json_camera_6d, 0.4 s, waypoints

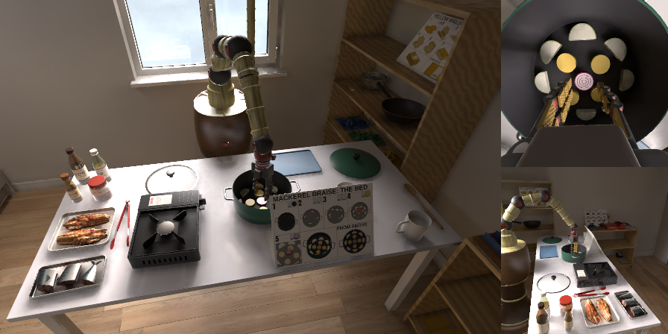R 54 123 1346, 1 78 63, -82 -36 45, 54. Base. Camera 1022, -1 -77 -63
{"arm": {"position": [0.054, 0.123, 1.346], "rotation": [-0.576, 0.514, -0.635, -0.817, -0.357, 0.453], "gripper": 0.054}, "base": [0.000, 0.000, 0.000]}

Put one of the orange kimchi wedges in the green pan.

{"arm": {"position": [0.037, 0.060, 1.291], "rotation": [-0.594, 0.511, -0.621, -0.804, -0.368, 0.466], "gripper": 0.090}, "base": [0.000, 0.000, 0.000]}
